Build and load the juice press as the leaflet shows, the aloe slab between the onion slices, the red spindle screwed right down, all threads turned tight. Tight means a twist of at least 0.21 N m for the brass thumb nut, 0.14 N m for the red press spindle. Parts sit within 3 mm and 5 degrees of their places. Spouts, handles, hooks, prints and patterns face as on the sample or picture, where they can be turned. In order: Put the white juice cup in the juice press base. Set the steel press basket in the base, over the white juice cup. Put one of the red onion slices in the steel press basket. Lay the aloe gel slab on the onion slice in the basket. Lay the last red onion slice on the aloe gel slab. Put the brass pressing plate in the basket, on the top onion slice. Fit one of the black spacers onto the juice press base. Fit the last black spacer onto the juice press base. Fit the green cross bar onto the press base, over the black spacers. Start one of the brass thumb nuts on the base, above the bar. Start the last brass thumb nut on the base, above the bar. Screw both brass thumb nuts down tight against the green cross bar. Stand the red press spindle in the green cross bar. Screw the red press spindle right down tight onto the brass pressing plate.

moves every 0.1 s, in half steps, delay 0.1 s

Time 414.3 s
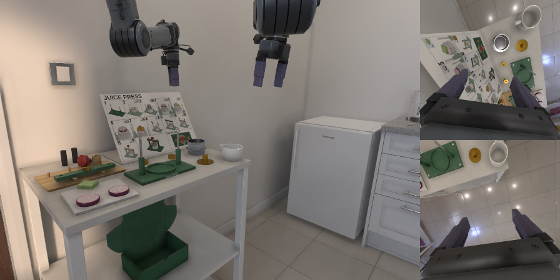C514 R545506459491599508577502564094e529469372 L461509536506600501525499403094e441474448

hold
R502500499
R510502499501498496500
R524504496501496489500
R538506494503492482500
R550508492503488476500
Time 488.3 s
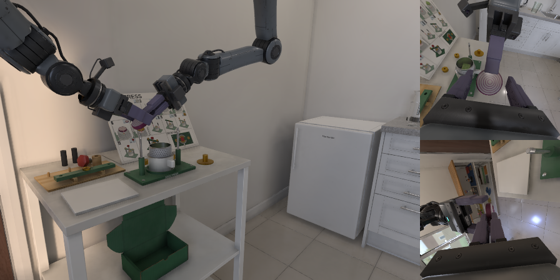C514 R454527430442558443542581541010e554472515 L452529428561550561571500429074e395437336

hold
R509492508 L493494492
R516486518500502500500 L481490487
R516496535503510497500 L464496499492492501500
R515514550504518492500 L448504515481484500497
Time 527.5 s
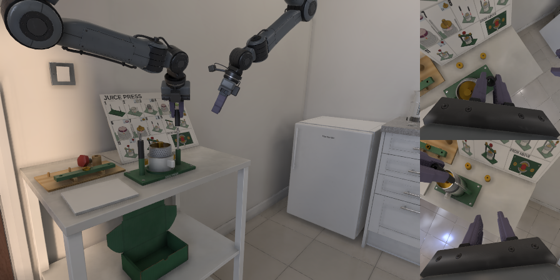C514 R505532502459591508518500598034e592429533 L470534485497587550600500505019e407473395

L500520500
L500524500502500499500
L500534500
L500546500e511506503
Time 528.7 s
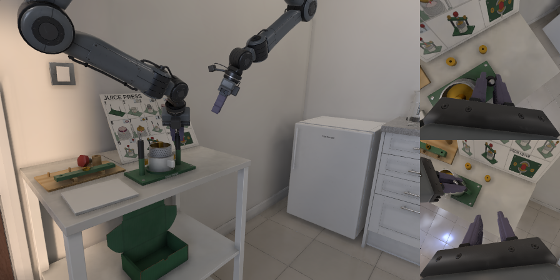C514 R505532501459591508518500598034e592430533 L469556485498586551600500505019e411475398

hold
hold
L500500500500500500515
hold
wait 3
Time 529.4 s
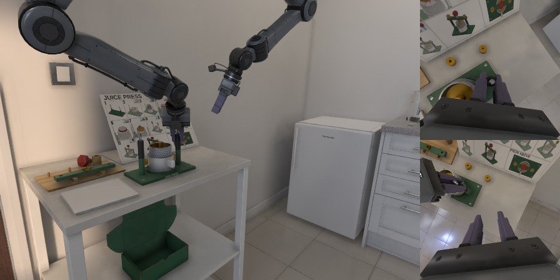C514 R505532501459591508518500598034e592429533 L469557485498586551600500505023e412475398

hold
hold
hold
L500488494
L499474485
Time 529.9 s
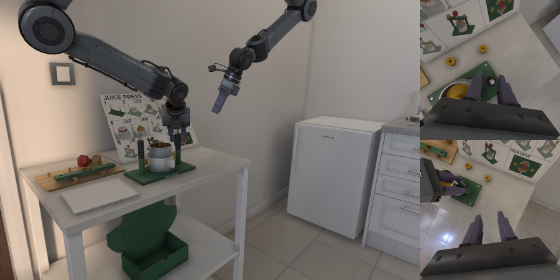C514 R505532502459591508518500598034e592429533 L470556485498586551600500505034e412475398

L501462477
L499454473
L491454472498502501500
L475458470496506501505
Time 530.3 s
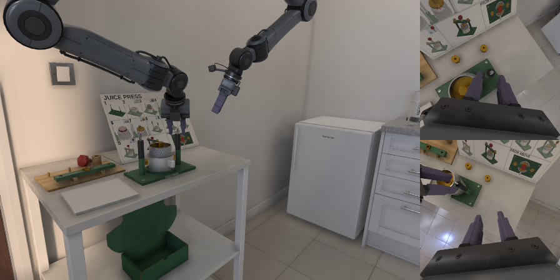C514 R505532502459591508518500598034e592429533 L469548480498586551600500504034e407473395

L448464471496514501500
L425472470494520502500
L410476469494522502500
L408476470494524502500
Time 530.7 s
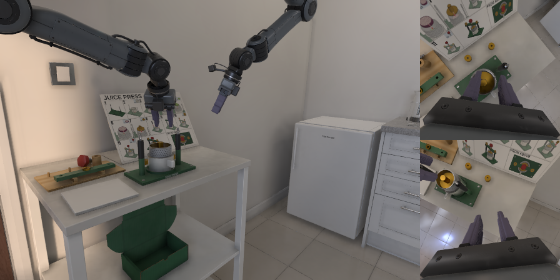C514 R505532501459591508518500598034e592429533 L457540473502588548600501493039e398467385

L408482470494526502500
L407490468494526502500
L409506467496526501500
L410522469496526501500
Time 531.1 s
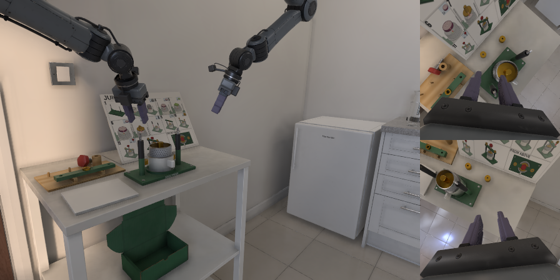C514 R505532502459591508518500598034e592429533 L436537467509590543597502474039e387455375

L415540472496526499500
L422554473496526499500
L426564474498526501500
L429566475498524501500
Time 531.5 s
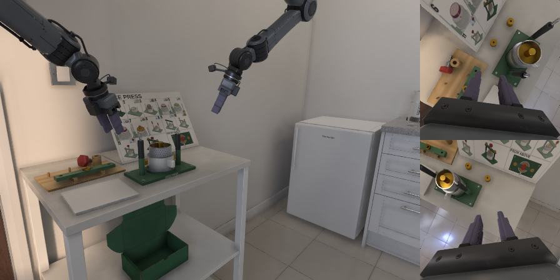C514 R505532502459591508518500598034e592429533 L418547460518591538589501455039e382448371

L429566477497524499500
L431566477499524498500
L433562476500524500500
L441556480500520500500
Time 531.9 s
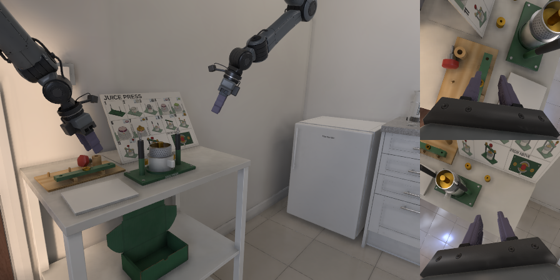C514 R505532502459591508518500598034e592429533 L402561455525591533580500440039e381448374

L458540487500514500500
L476524491500508500500
L488512496500504500500
L495504497
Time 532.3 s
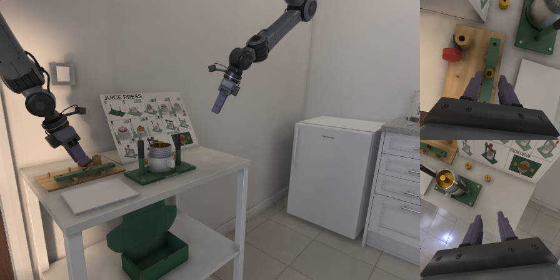C514 R505532501459591508518500598034e592430533 L394569452528591531573500432039e382450380

hold
hold
hold
L503512503
L506526506
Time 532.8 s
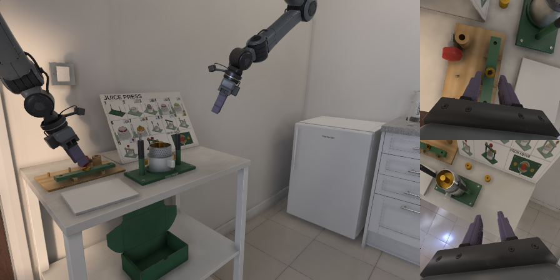C514 R505532501459591508518500598034e592429533 L394569452528591531573500432039e382450380

L510536511500502500500
L511538513
L509530509e512516530
L508522506e506506523
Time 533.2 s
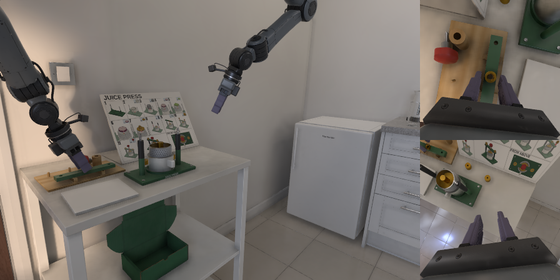C514 R505532502459591508518500598034e592430533 L396576454529591531573500431039e385454386

L501510504
hold
hold
L500500500500500500461
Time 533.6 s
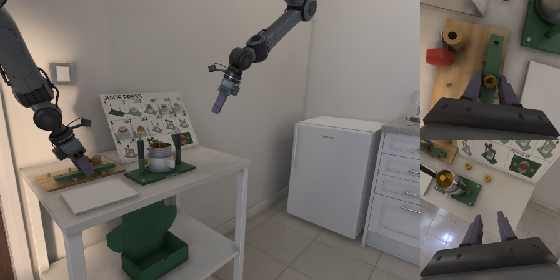C514 R505532502459591508518500598034e592429533 L397579455529591531573500431039e385455389

L500500500
hold
hold
hold
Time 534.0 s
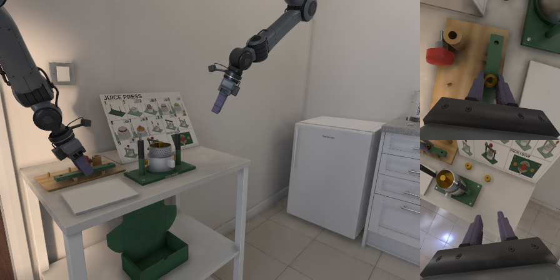C514 R505532501459591508518500598034e592429533 L397579455529591531573500431028e385455389

hold
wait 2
L500488500
L501472502
L508452504
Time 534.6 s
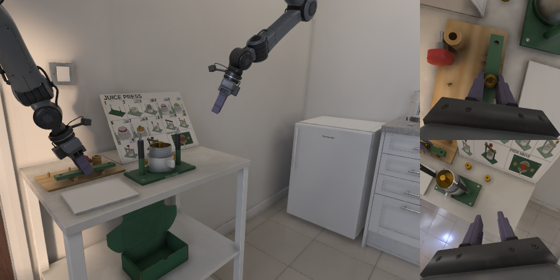C514 R505532502459591508518500598034e592429533 L397577455529591531573500431028e385455388

L523434505
L542426507
L554422511
L561422513499502498500
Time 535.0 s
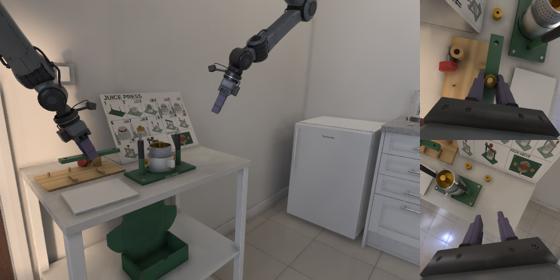C514 R505532501459591508518500598034e592429533 L403563456528591531573500431028e380448381

L563422513
L563424511
L563426511500502500500
L570432515
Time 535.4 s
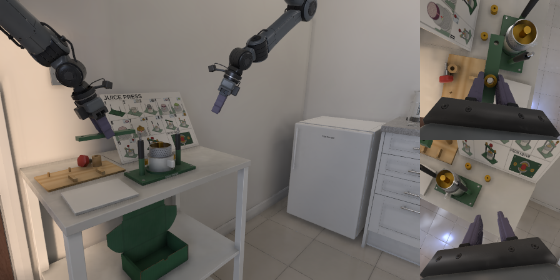C514 R505532501459591508518500598034e592429533 L417546458529591530572500431028e378443377

L577442516
L588464517500502500500
L592484518
L597506518
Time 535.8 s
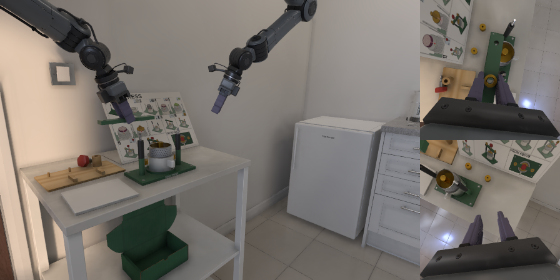C514 R505532501459591508518500598034e592429533 L434536462529591530571500430028e378444380

L594520517501502497500
L588526517
L575526515500502500500
L556518511
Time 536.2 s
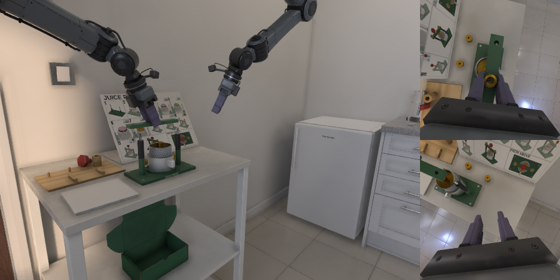C514 R505532501459591508518500598034e592429533 L454540466530591529570500429028e384454389

L534510506
L513504502
L503502501
L500500500
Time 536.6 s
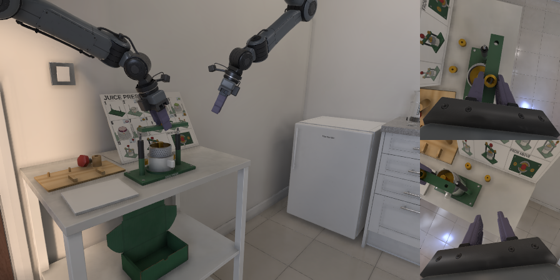C514 R505532501459591508518500598034e592429533 L461542467530591529570500429028e388458393

hold
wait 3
L490500508
L482502515
L478502518
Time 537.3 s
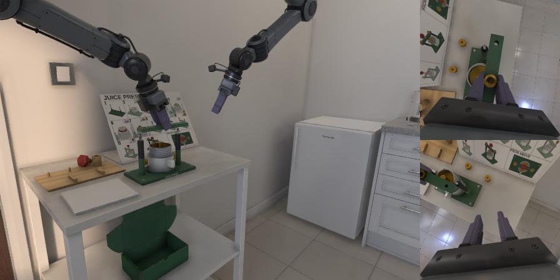C514 R505532501459591508518500598034e592429533 L460543467530591529570500429028e388458394

L480504515501500497500
L486508509
L494512502
L502516499
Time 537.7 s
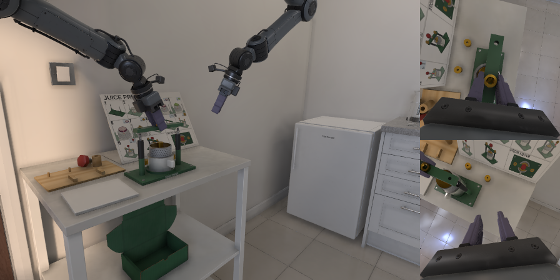C514 R505532501459591508518500598034e592429533 L456544471531590530570500429028e387457394

L502518499
L500518500
L500518500
L500516500
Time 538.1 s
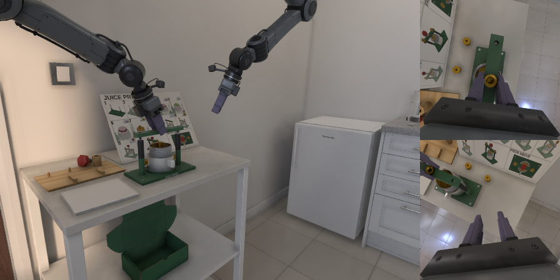C514 R505532501459591508518500598034e592429533 L456548471531590530570500429028e389459395

L500514500
hold
L500502500
hold
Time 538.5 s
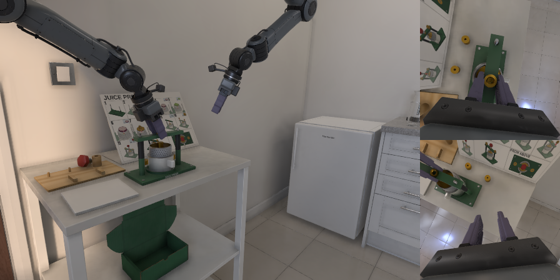C514 R505532501459591508518500598034e592429533 L456551471531590530570500429028e390459395

hold
L500500500500500500516
hold
hold
hold
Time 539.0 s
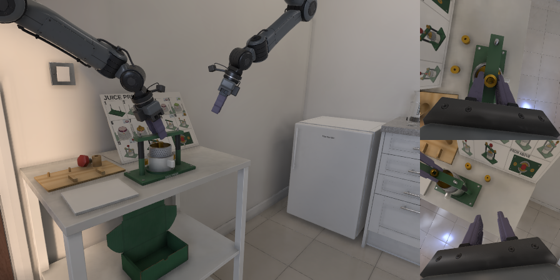C514 R505532502459591508518500598034e592429533 L456551471530591530570500429028e390460395

hold
hold
hold
hold
L496488495
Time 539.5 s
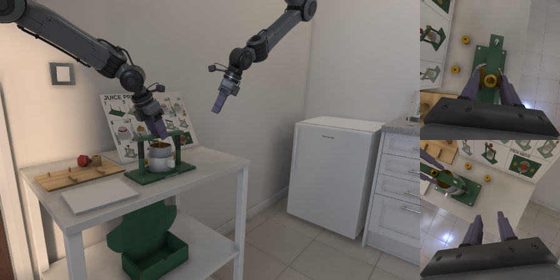C514 R505532501459591508518500598034e592429533 L456551471531590530570500429044e390459395

L491474492500498500500
L484462491497492499500
L481456494492482496500
L478470505482460491500
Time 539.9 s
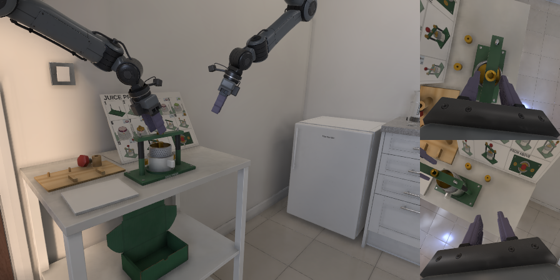C514 R505532501459591508518500598034e592429533 L454545469530591530573498432044e387457393

L479486520475440487500
L482498527472428484500
L482500529470422485500
L482504527470420487500
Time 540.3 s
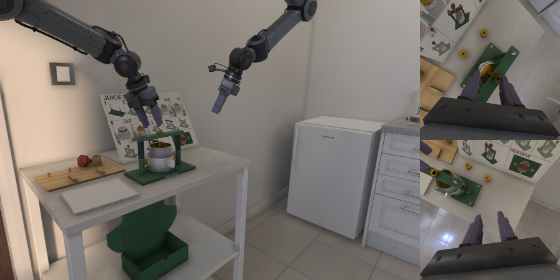C514 R505532502459591508518500598034e592429533 L449542473526593525595480474044e388458394

L482506529473420488500
L483508525473420490500
L485510524474418492500
L485514524476418491500
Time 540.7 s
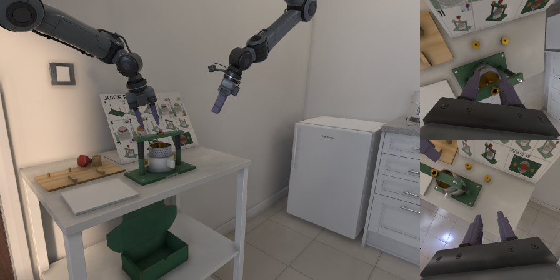C514 R505532501459591508518500598034e592429533 L446543479521596520589473537044e394463399

L486518521478418492500
L485522520479418494500
L487524517479418494500
L487526517480416496500
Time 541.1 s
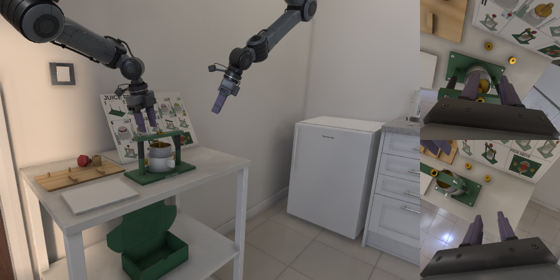C514 R505532501459591508518500598034e592429533 L442547484515598515548479585044e401468404

L487528517482416497500
L489530516485416499500
L489528516485416499500
L489528516485416501500
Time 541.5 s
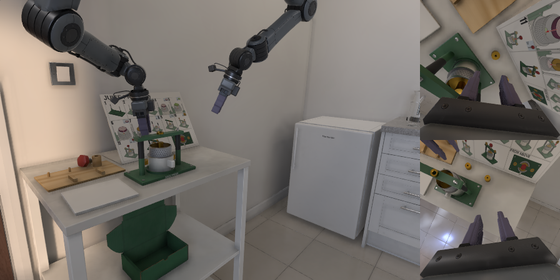C514 R505532501459591508518500598034e592429533 L440554487510599510486492599044e410472408

L487528517486418503500
L488530515488416502500
L489528516491416503500
L488526515491422505500
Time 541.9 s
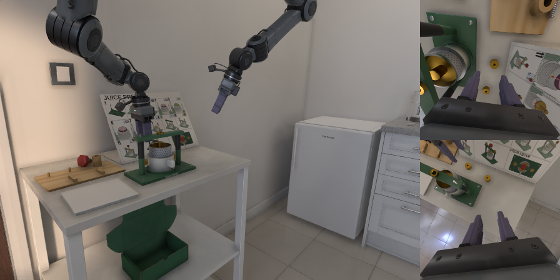C514 R505532502459591508518500598034e592429533 L437560491505600504430500571044e420475412

L488522515494430506500
L491516509496450506500
L496510506497470503500
L497506503499484503500
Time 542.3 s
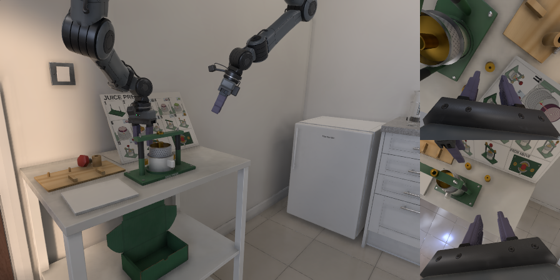C514 R505532501459591508518500598034e592429533 L435564493500600500406500533044e426477415

hold
L502500499
hold
hold
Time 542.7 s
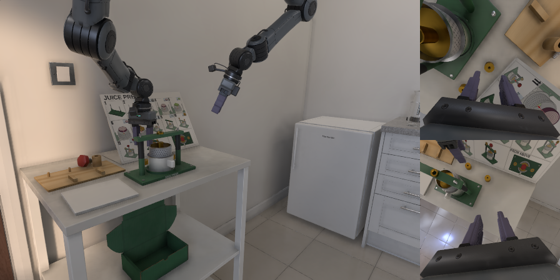C514 R505532501459591508518500598034e592429533 L435565493499600500404499529044e427477415

hold
R500504500 L500504500e501506497
R500518500e500516500 L500518500e502520499
R500534500e500532500 L500532500e500534500
R500540500e500540500 L500540500e500542500
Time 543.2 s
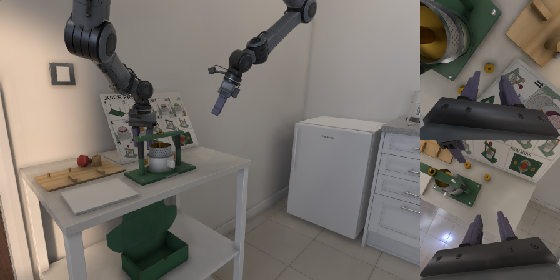C514 R505535502459591508518500598034e592431533 L435568493499600500404499529044e427479415

R500534500e500536500 L500534500e500538500
R500522500e500522500 L500522500e500526500
hold
hold
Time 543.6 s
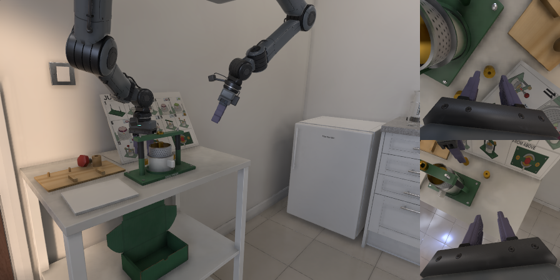C514 R505542501459591508518500598034e592439533 L435574493499600500404499529044e427486415

hold
hold
hold
L502512499501500497500
L502524499
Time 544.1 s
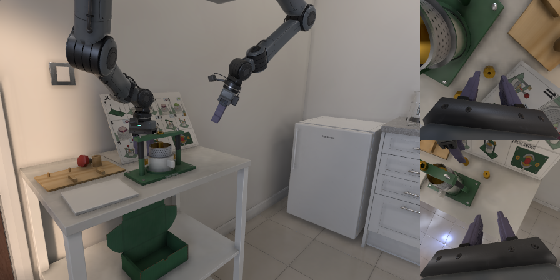C514 R505542502459591508518500598034e592439533 L435574493499600500404499529044e427486415

L501532497
L502534499
L500528500
L498520501
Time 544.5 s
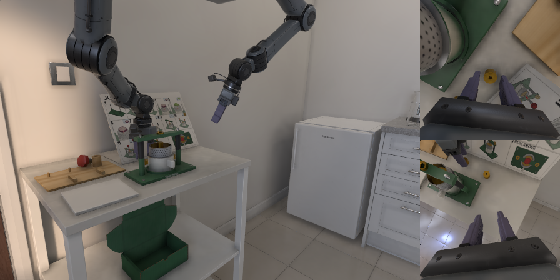C514 R505542502459591508518500598034e592439533 L435580493500600500404500529044e427486417

hold
L502504499
hold
L500500500500500500460
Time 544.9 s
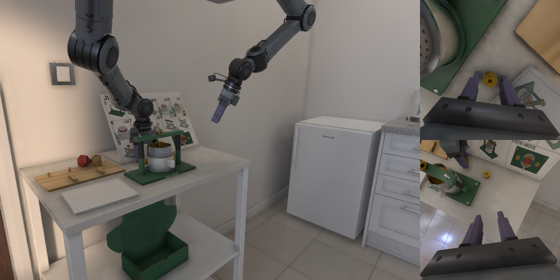C514 R505542502459591508518500598034e592439533 L435583493500600500404500529044e427485418

L500500500500500500460
L500500500500500500460
hold
L500500500500500500468
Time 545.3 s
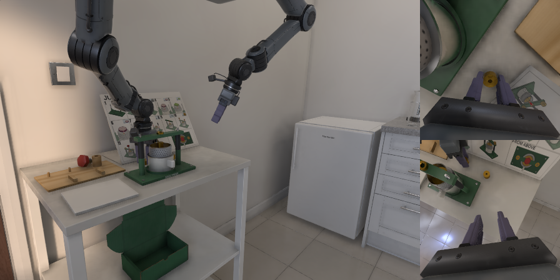C514 R505542502459591508518500598034e592439533 L435583493500600500404500529029e427485418

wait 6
R500496500 L500494500
R500482500e500482500 L500482500e499482498
R500466500e500464500 L500468500e500464500
R500460500e500458500 L499460503e499456503
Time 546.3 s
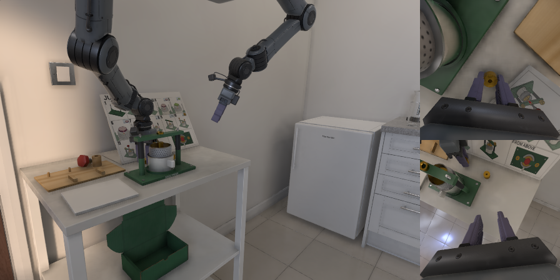C514 R505540501459591508518500598034e592437533 L435581493500600500404500529029e427484417

R500466500e499464498 L500462500e498460501
R500478500e500476500 L499476498e500474500
hold
hold
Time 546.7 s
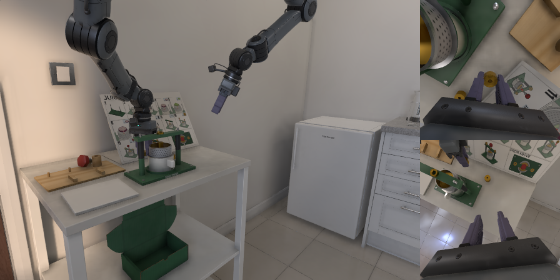C514 R505532502459591508518500598034e592429533 L435574493500600500404500529029e427476418

hold
hold
hold
L501498502e488492508
Le475484521
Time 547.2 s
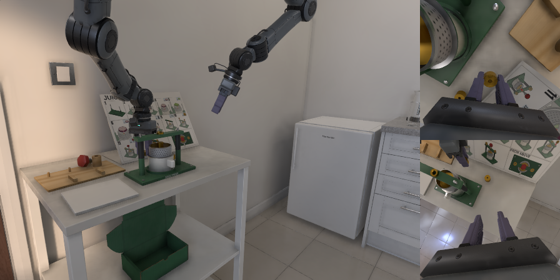C514 R505532502459591508518500598034e592429533 L435574493500600500404500529029e427476418

Le469478527
Le471478527
Le473476528
Le476474529
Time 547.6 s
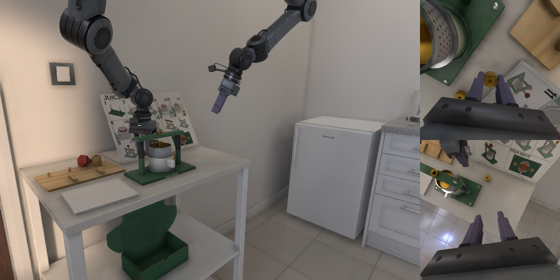C514 R505532502459591508518500598034e592429533 L435574493500600500404500529029e421472423

Le478474530
L500500500e482476527
Le489484516
hold
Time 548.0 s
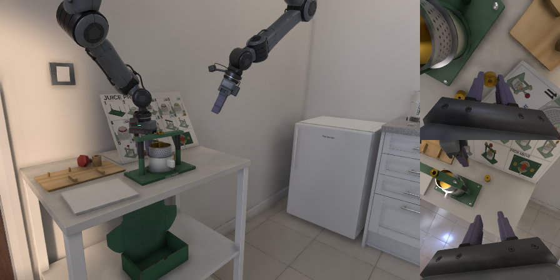C514 R505532502459591508518500598034e592430533 L435574493500600500404500529029e417467429

hold
hold
R494504502502494499512 L500488500500498500500
R486512503503488497500 L500476500500492500500
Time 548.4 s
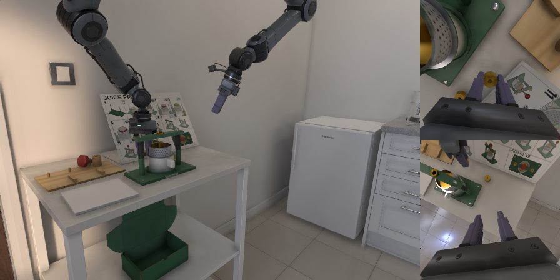C514 R505533502459591508518500598034e592429533 L435574493500600500404500528029e416466430

R474522504506480494500 L499456498500482500500
R466530507511472488500 L500438500500474500500
R459536509512466485500 L498424501500470500500
R455538511512462485500 L498416501500468500500
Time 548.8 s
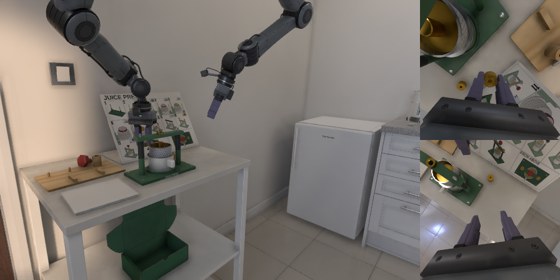C514 R499538503464593507500493600046e588436533 L435563493500600501401500514029e413466426

R454540509512460485500 L500414500498466501500
R456540508510460486500 L501416497498466501500e493492504
R457540510510460486500 L502422493499466498500e460464520
R455540511509460484500 L501434483499464498500e427434528
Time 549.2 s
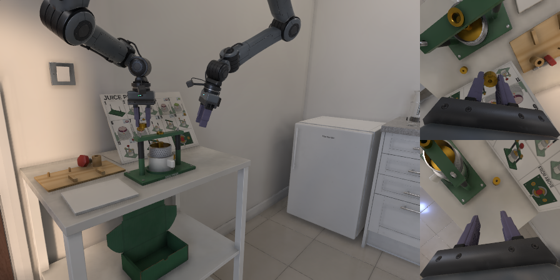C514 R489547505472596505469486594046e577447533 L436544493500600501401500488029e411467423

R452540508508460485500 L501450464497464499500e424432519
R454540509506460487500 L503466444497466499500e438448497
R458542508506458485500 L508480428497466499500e448464477
R456540508506458485500 L509492419497466499500e456474468
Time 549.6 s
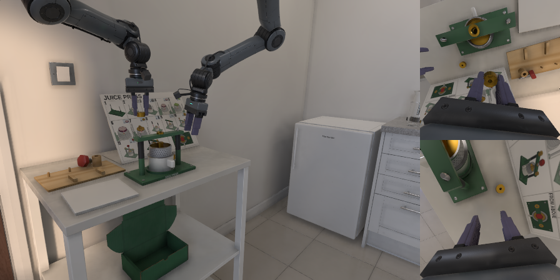C514 R479556507481598503440486579046e562457533 L436534484500600501407500463029e396454426

R454538509504458488500 L508502417498464501500e461478465
R456540508502458487500e414514501 L510512421500464500500e465480465
R456540508502458487500e399502508 L507526432499468498500e476490466
R453540509502460487500e394494510 L501538447499472498500e491506465
